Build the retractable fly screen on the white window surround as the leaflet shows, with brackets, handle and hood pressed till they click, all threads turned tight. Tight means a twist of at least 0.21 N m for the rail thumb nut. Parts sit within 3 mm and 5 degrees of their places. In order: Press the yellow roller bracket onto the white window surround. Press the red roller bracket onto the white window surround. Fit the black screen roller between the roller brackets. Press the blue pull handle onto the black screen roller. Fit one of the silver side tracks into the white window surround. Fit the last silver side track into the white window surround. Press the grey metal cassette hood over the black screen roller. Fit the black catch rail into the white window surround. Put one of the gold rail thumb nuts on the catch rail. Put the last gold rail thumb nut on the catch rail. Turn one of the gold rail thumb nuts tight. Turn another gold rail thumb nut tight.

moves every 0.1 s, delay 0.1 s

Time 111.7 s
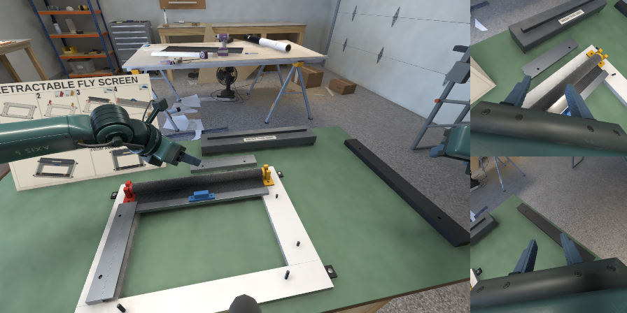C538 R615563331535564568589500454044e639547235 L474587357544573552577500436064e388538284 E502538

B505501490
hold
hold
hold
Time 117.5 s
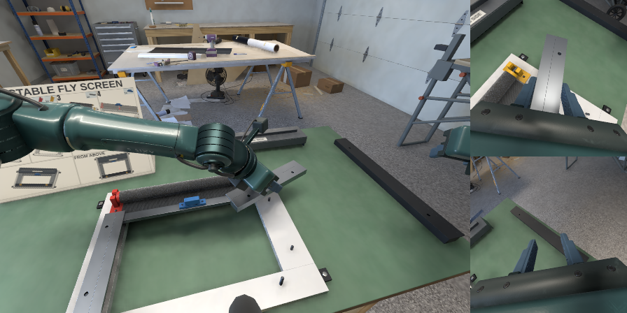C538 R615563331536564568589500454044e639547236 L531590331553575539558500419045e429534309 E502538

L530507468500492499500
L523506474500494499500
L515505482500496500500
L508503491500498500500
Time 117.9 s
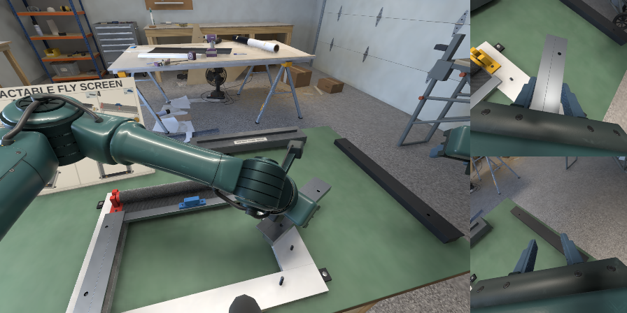C538 R615563331536564568589500454044e639547236 L542593318550575544567500426045e443538311 E502538

L503501497500499500500
hold
hold
hold
B499498504
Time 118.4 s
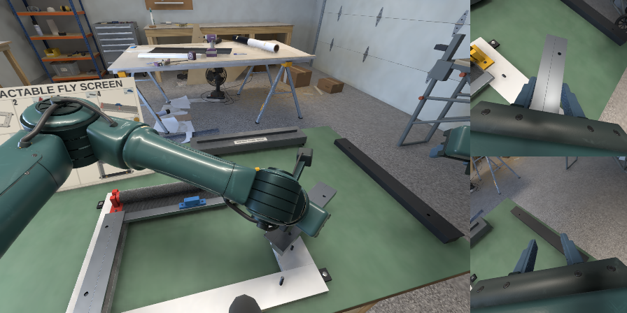C538 R615563331536564568589500454044e639547235 L544593317549575545568500427045e445538311 E502538

B498494510
B496490518
B495487525
L500499500 B494483531
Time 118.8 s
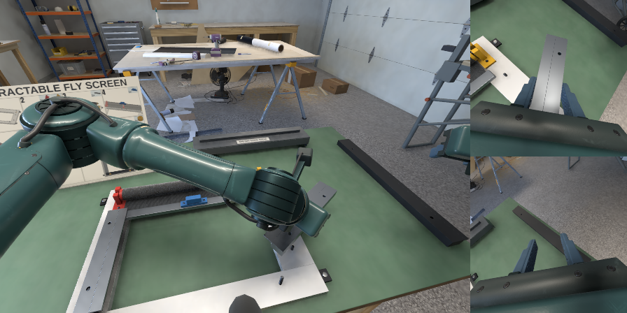C538 R615563331536564568589500454044e639547235 L544593317549575545568500427045e445538311 E502538

B494479537
B493476543
B492473549
B490471554
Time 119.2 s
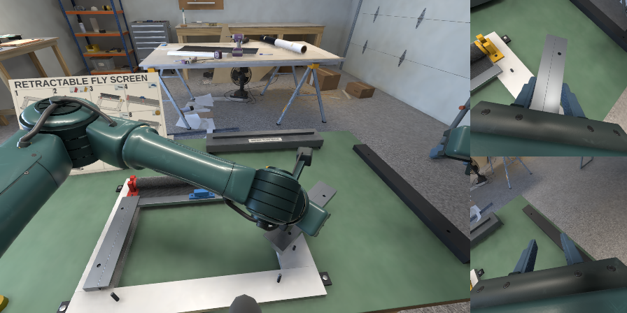C538 R615563331536564568589500454044e640547238 L543593317549575545568500427045e444538309 E502538

L500500500 B490469558
B490466561
B490464565
B489463567
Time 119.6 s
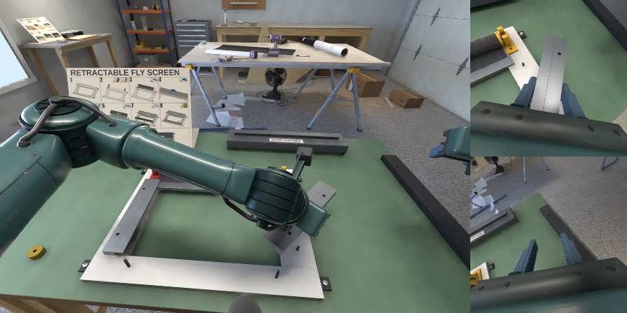C538 R615563331536564568589500454044e639547236 L544593317549575545568500427045e445538311 E502538

B489463568
B489462569
B489462570
B489462568
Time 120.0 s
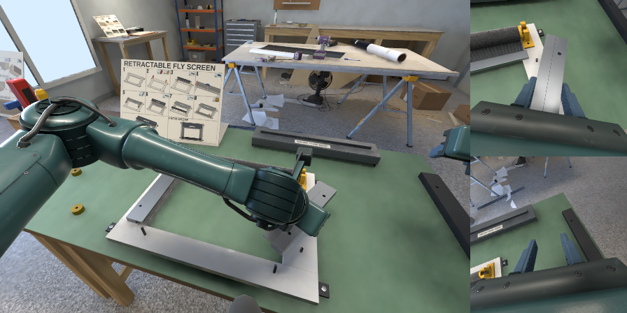C538 R615563331536564568589500454044e641547238 L543593317549575545568500427045e444538309 E502538

B489463567
B489464565
B490466562
B490468558
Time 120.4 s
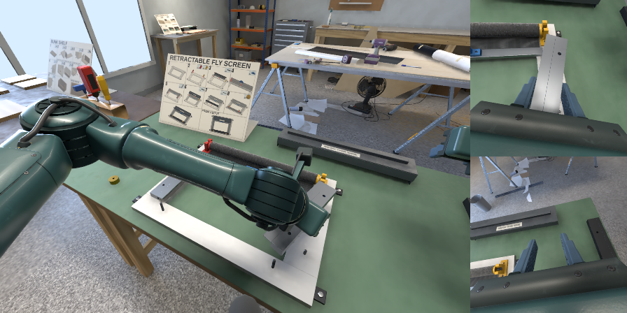C538 R615563331536564568589500454044e640547238 L543593317549575545568500427045e444538309 E502538

B491471554
B492473550
B492476544
B493479538
